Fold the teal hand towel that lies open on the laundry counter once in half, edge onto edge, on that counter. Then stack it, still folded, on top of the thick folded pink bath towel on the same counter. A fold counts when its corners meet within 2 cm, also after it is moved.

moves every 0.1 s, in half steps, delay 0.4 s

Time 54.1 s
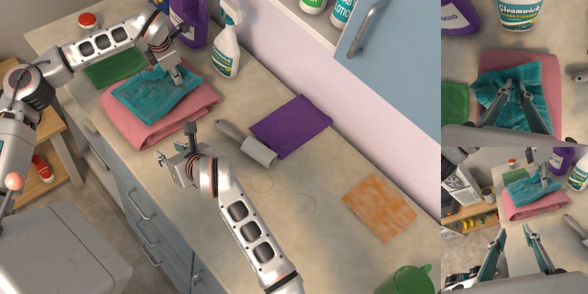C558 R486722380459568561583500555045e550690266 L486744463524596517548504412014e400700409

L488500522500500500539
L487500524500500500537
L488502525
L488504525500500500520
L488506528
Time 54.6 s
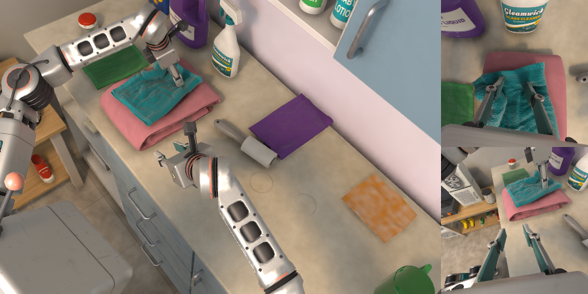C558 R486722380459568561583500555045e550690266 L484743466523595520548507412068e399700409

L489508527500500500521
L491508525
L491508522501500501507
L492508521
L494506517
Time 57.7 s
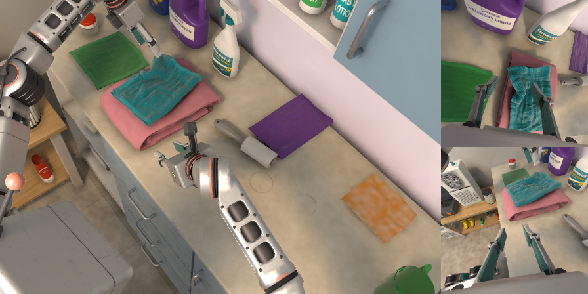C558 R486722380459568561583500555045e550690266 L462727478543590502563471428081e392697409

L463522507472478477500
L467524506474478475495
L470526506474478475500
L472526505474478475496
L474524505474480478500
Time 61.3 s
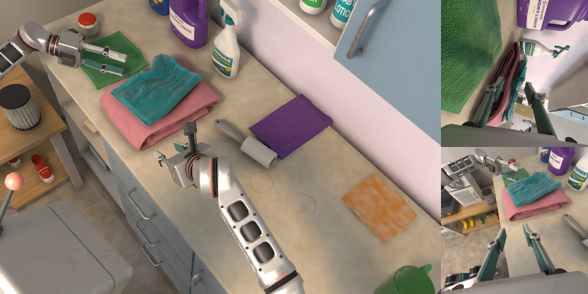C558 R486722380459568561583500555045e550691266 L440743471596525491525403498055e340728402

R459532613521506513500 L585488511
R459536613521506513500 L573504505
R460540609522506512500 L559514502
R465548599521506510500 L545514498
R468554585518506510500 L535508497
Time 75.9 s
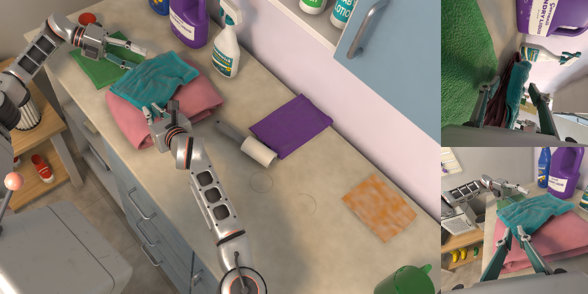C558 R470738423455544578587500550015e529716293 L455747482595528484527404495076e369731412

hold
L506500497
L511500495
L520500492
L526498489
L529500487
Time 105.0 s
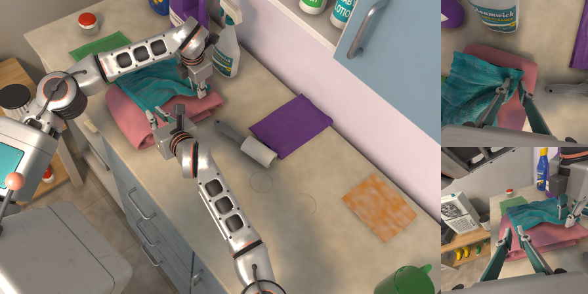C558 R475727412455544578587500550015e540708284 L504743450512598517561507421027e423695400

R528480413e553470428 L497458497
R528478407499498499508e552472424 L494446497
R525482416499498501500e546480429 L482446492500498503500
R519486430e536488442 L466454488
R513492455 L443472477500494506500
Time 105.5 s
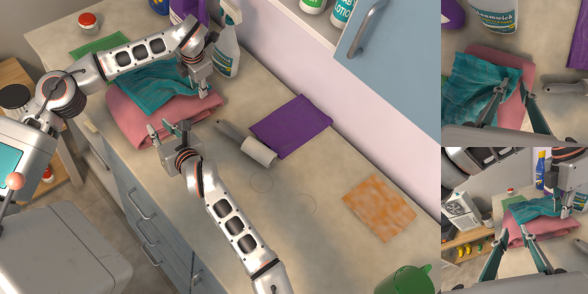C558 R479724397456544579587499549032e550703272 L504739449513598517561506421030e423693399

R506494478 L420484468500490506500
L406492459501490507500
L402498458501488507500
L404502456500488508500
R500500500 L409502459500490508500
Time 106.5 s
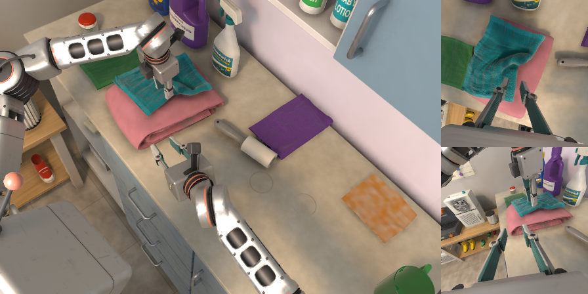C558 R483721383455544578587500550039e558700260 L475730437504598520568512428030e393685404

hold
L500498500
L500500500
hold
L499504499
L499508496
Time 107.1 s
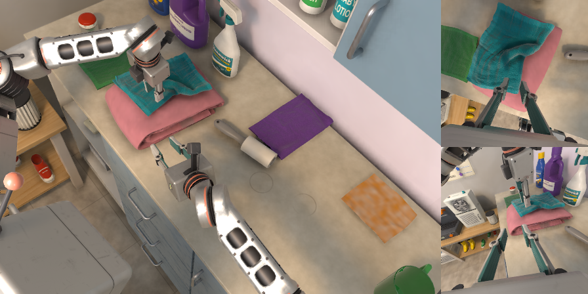C558 R483721383455544578587500550039e558700261 L472730435502598520569513429030e390684404

L496518490
L493528484
L491536481499500501497
L492538483
L496536487
L499532493
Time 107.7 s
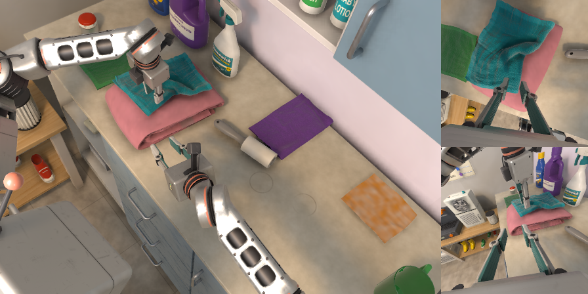C558 R484721383455544578587500550039e558700260 L471732434502598520569513429030e389686405

L499528499
L499528499
L500524500
L500518500
L500510500
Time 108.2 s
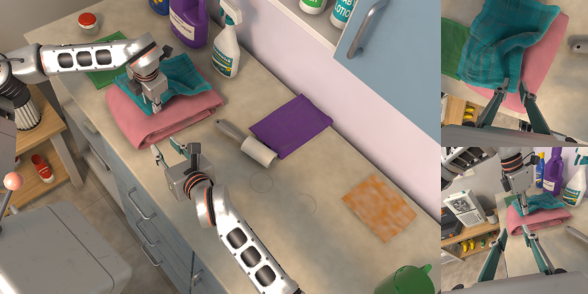C558 R484721383455544578587500550039e558700260 L470740431501598519569513429027e387689407

L500506500
hold
hold
hold
L500502500
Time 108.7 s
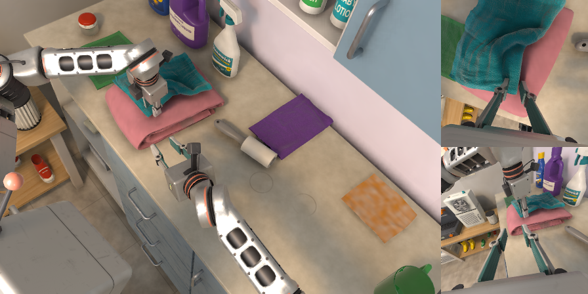C558 R483721383455544578587500550039e558700260 L470743431501598519569513429027e386691407

L499504501501500499492
L497506503
L496504504501500499486
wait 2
L500500503
L500500503500500500494
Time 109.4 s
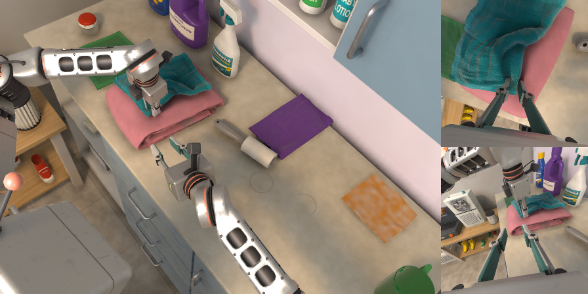C558 R483721383455544578587500550039e558700261 L470744432502598520569513429015e386692408

hold
L500500500
hold
hold
L500500500
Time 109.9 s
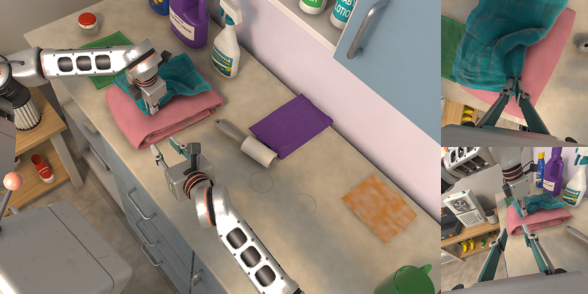C558 R484721383455544578587500550039e558700261 L469744432502598520569513429007e385692408

hold
hold
L500500500
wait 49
L501498499
L502494496497500500500
L502490487496502498500
L503488480494504497500
L504492472492506494500
L505496468490508493500
L505504468490508493500
L505508470492508494500
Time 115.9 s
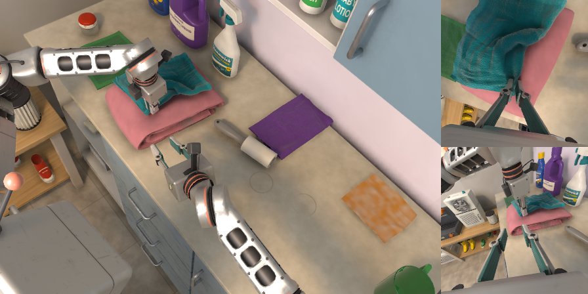C558 R484721383455544578587500550039e558700261 L470743431502598519569512429007e385691408

L503508480
L502506487496502498500
hold
hold
L500502500
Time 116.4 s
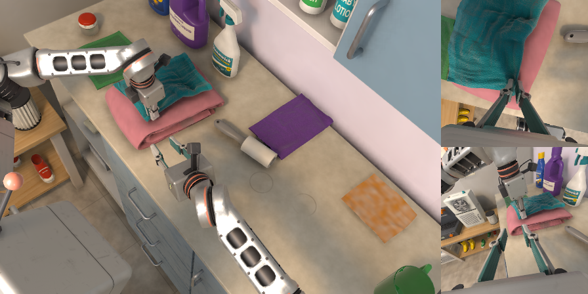C558 R484721383455544578587500550039e558700260 L471743425508599513565504424007e383693408

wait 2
L500500500500500500504
L500500500500500500513
hold
L500502500500502500514
hold
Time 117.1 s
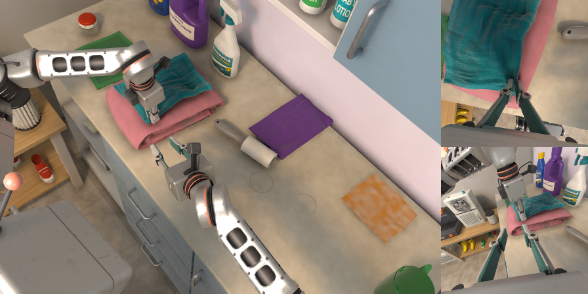C558 R484721383455544578587500550039e558700260 L471743423508599511565503424007e383694408

L500498500
L499488501
L500476503
L496462507
L490452515500500500495
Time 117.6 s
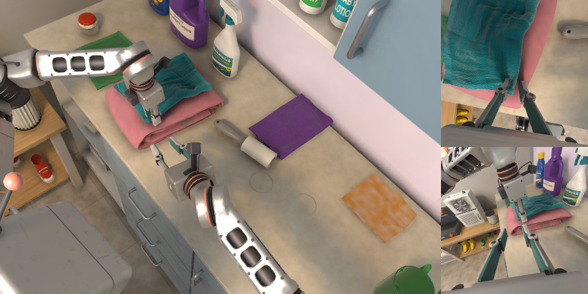C558 R484721383455544578587500550039e558700261 L471744423508599511564503424025e383694408

L475454532497498503500
L460466548493498504488
L449480565490500507500
L440490576490500507495
L436494580490500507500
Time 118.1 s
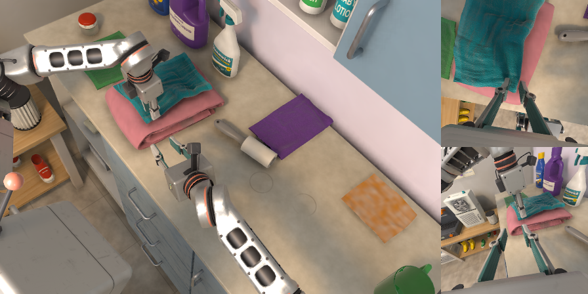C558 R483721383455544578587500550039e558700260 L469736426508599511565503424020e382690407

L436498577491500508500
L442504569491500508500
L452514557
L466524540497500506500
L480530525500500503504
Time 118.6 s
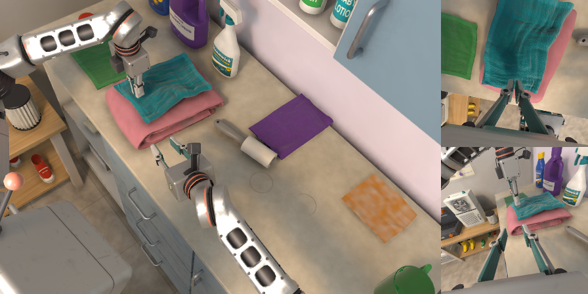C558 R484721383455544578587500550039e558700260 L456733442503600503565500424006e380688406

L491530511501500501504
L496528504500500500504
L499520501500500500504
L500514500500500500497
L500508500
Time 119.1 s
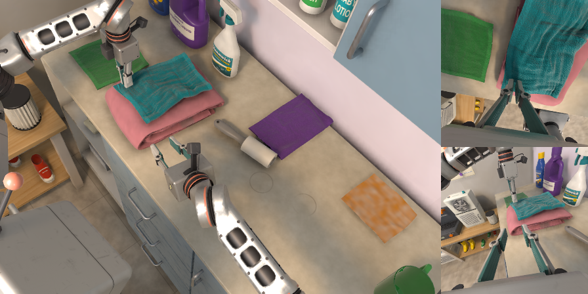C558 R484721383455544578587500550039e558700261 L449738450500600500565500424006e379690407

L500504500500500500496
hold
hold
hold
hold
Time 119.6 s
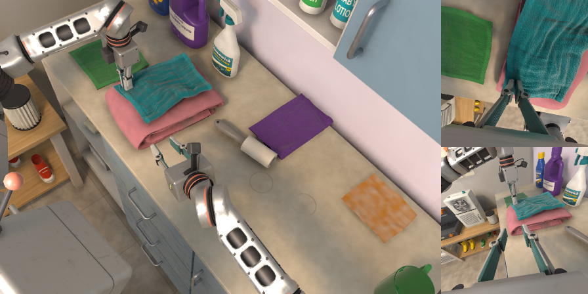C558 R483721383455544578587500550039e558700260 L449741450500600500565500424002e378692408

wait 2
L499502499
L494504500
L489504500
L486502502
L486502502
L487502501
L490502501
L493500501
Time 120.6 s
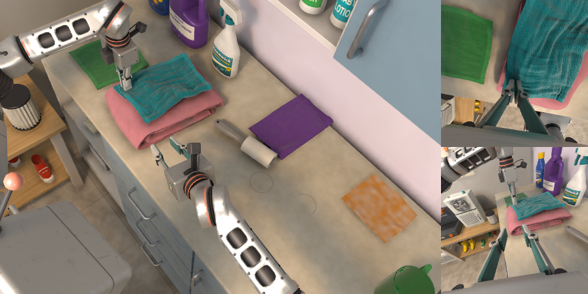C558 R484721383455544578587500550039e558700261 L448741450500600500565500424002e377692408

hold
hold
hold
L500496500
L500490500500498500500
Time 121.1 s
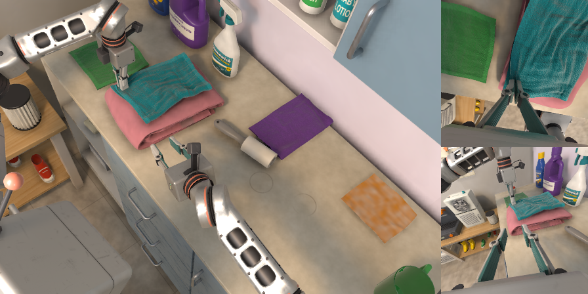C558 R484721383455544578587500550039e558700261 L446741451500600500565500424002e375693408

L499482499501496499500
L497476500499494496506
L493476498496488490500
L489480500491480484508
L484486498489472480500
L483490500486470477504
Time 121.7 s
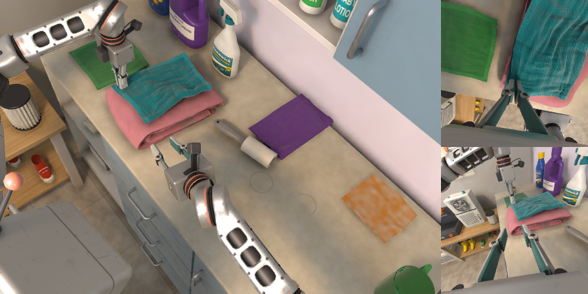C558 R484721383455544578587500550039e558700261 L445739451501600500566499425002e375692407

L483492500487468474500
L483492500487468474503
L482492498487468474500
L482492498487468474504
L483492500487468474500
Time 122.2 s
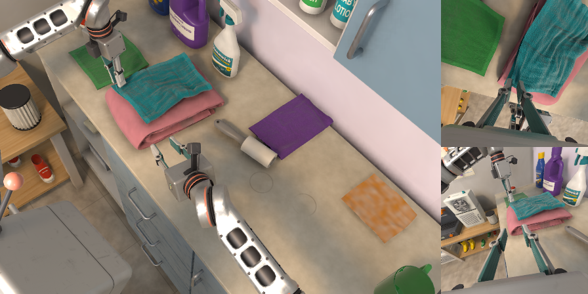C558 R484721383455544578587500550039e558700260 L442735450516598494578483439014e366696407

L486492500485468476500
L490500498485468476500
L496508498485468476500
L500516500488470476500
L504520502489472477500
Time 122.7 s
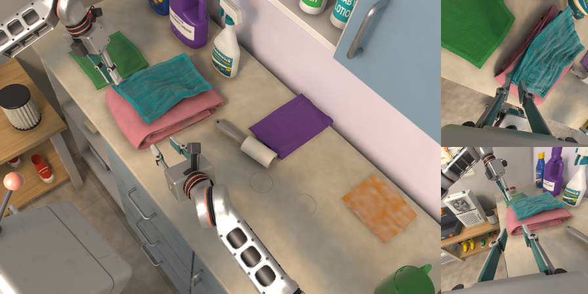C558 R483721383455544578587500550039e558700260 L439734450537592491585462463021e354704406

L506520500491478481500
L506516500493484487500
hold
hold
hold
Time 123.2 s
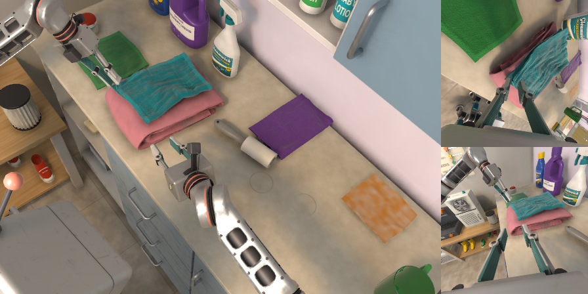C558 R483721383455544578587500550039e558700261 L439737450554584493583446485021e344712403

hold
L500502500
L503504500
L506506500499500499500
L508506500
L510504499
L511502497
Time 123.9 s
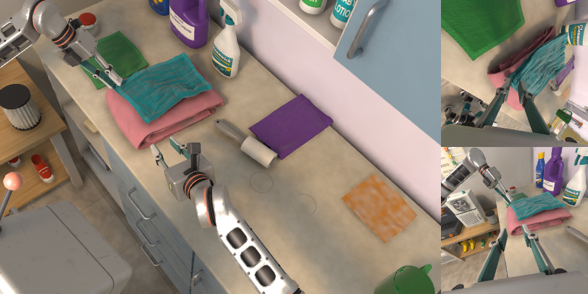C558 R484721383455544578587500550039e558700260 L439738450557582493581443489021e342713402

L514500498499502501500
L514500498
L513500499
L507500499500500500500
L504500499
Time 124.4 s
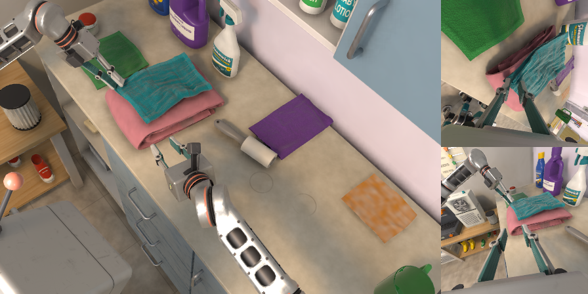C558 R484721383455544578587500550039e558700260 L441739450557582493581442490021e343713403

hold
hold
hold
L496498501500500500503
L493496501501500501506
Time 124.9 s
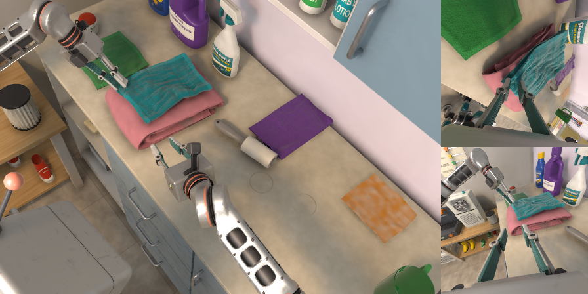C558 R483721383455544578587500550039e558700260 L443739450557582492581443489021e345712404

L490496501503500506500
L490498501503500511500
L497500500504500524500
L503502500503498535500
L507504499506498544500e567446519
L507506499506500547500
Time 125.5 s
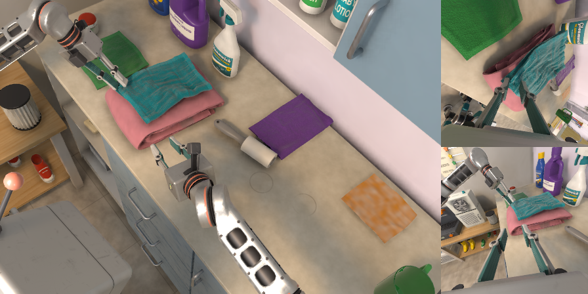C558 R483721383455544578587500550039e558700260 L442738450555583493582444489027e345712404

L506506500507500545500
L507508499506500544500
L506508500506500538500
L506508500505500531500
L503504500
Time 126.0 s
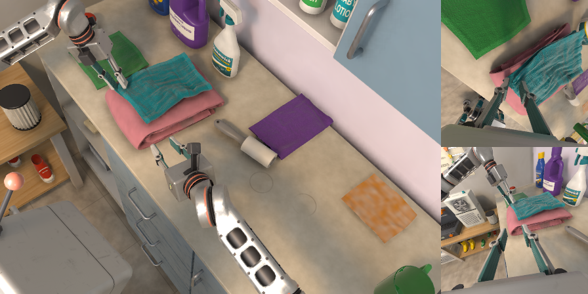C558 R484721383455544578587500550039e558700261 L443739450530595496594469488027e358702407

hold
L500500500
hold
hold
L503502500500500503492
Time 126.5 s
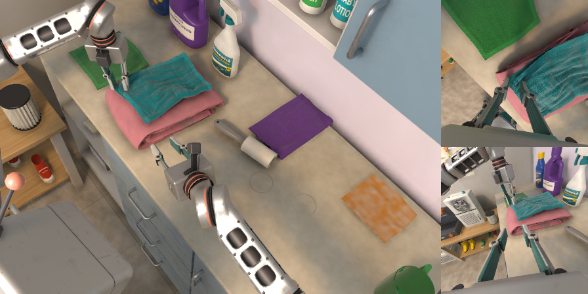C558 R484721383455544578587500550039e558700261 L444741450508600499599492487027e369696408

L506502500500500503490
L510504499499500501490
L510504499500500500500
L510504499500500500492
L510502499500500500492
L510502499500500500495
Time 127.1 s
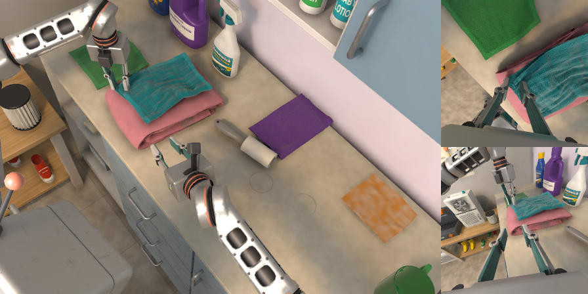C558 R484721383455544578587500550039e558700261 L444741450506600499599494487021e370695408

L507502499
hold
L503500500
hold
hold
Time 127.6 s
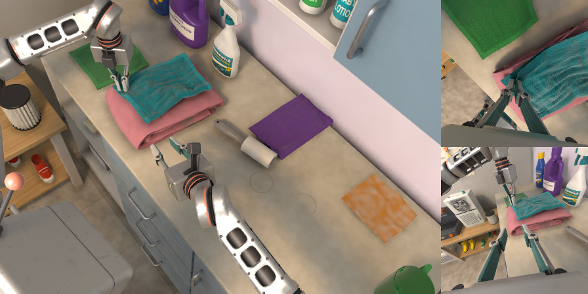C558 R484721383455544578587500550039e558700261 L447741449506600499599494487003e372695408

L500496500
L500492500
L500488500
L500488500
hold
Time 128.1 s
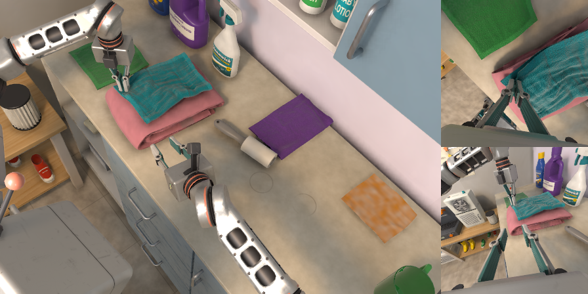C558 R483721383455544578587500550039e558700261 L447741449506600499599494487003e372695408

hold
L501498499
hold
hold
L497500500500500494500
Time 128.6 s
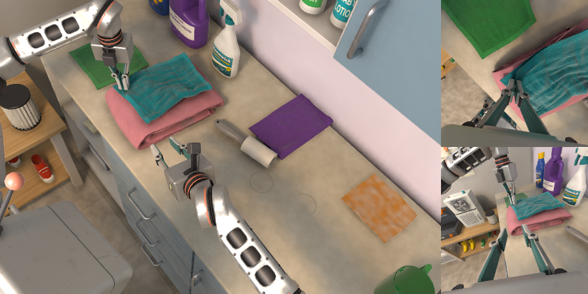C558 R484721383455544578587500550039e558700261 L447739449506600499599494487003e372694408

L496498501499500487500
L491498503498498477500
L490494501495496469500
L487494501497496462500
L486492502496496457500
L484492501494496456500
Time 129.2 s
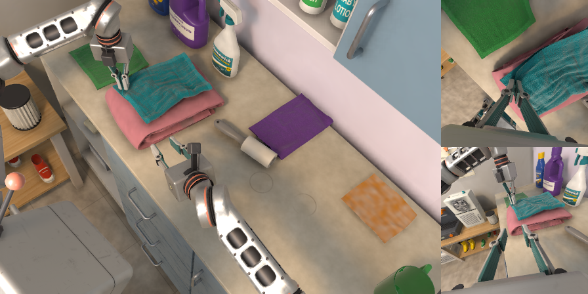C558 R484721383455544578587500550039e558700261 L447739449511599499599489487003e369696408

L484492501494496456500
L484494501496496455500
L483496502497496456500
L480500502497494456500
L480502502497494456500
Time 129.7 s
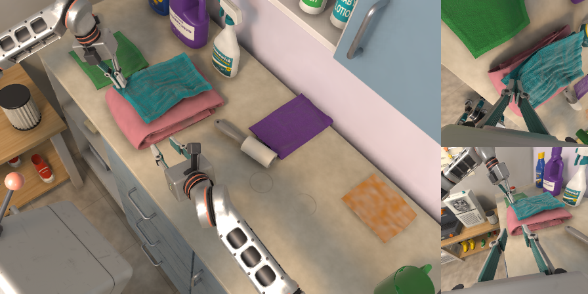C558 R484721383455544578587500550039e558700261 L444738449539592496592461491003e352707406

L477504502497494456500
L477504502497496456500
L479508501497496459500
L482510501498496463500
L484512501498496469500
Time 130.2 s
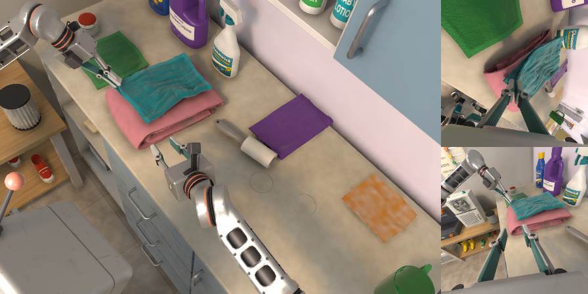C558 R484721383455544578587500550039e558700261 L440737450566575497575434495002e335717399

L487512501498496474500
L491510503499496482500
L494508503499498487500
hold
L497502500500500497500
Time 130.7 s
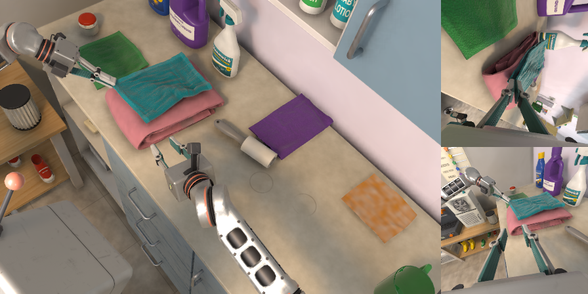C558 R483721383455544578587500550039e558700261 L436739450585553498553415499002e324723390

hold
hold
hold
L501498501500500500510
L501494501500500500513
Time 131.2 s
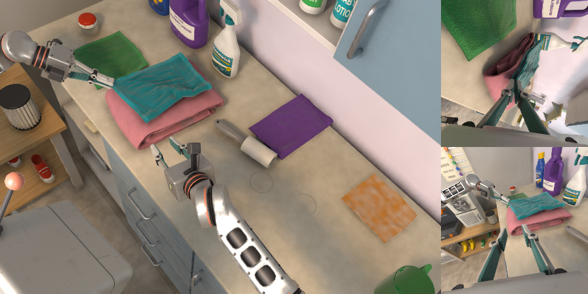C558 R483721383455544578587500550039e558700261 L435741451588547499547412500002e322724389

L503490500
L501488499501500499506
L501490499
L500494500
L497496500
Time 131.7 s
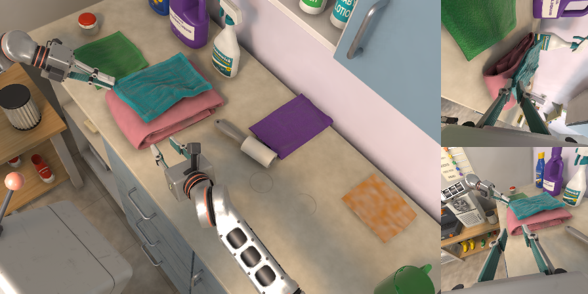C558 R484721383455544578587500550039e558700261 L435740451588547499547412500016e322724389

L493498501500500500506
L484498501
L477498502500500500509
L470494509
L467490517500500500507
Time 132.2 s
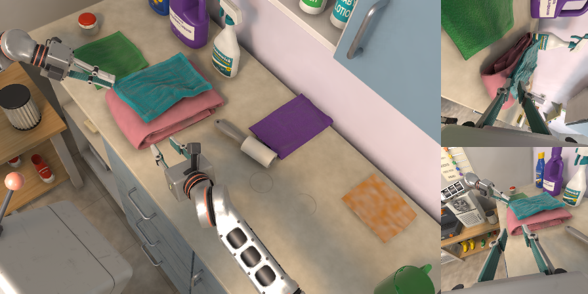C558 R484721383455544578587500550039e558700261 L435738450589547499547411499024e322724389

L470486523
L475486521
L485490514
hold
hold
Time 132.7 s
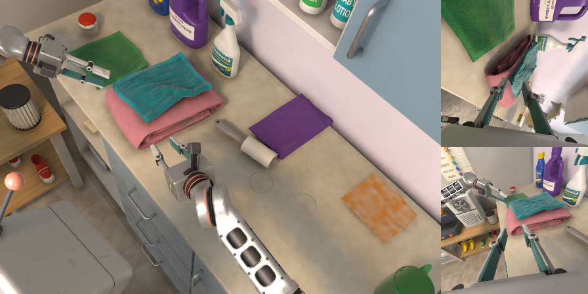C558 R484721383455544578587500550039e558700261 L429737453589546500546411499040e321724388

hold
hold
L507500507
L514502517499502499503
L529502533499504496500
L543502548497506491503
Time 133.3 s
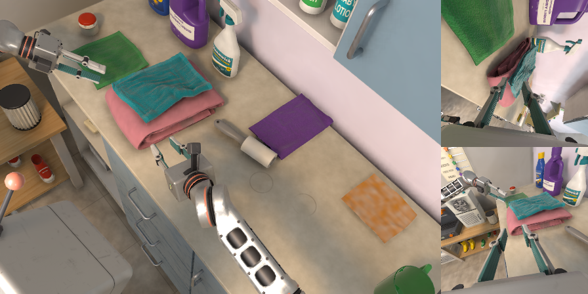C558 R484721383455544578587500550039e558700261 L427735455589546499546411499040e321724388

L555500564500508489500
L564500574499508487500
L569500578500508486500e600480562
L570502580499508487504e614480560
L564500574499508487500e620484554
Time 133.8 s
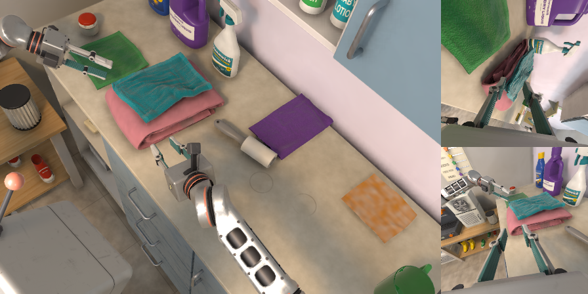C558 R483721383455544578587500550039e558700261 L433736462590543496543410498045e330721395

L556500565500506489500
L542500551500504492500
L529498533500502494500
L515498519
hold
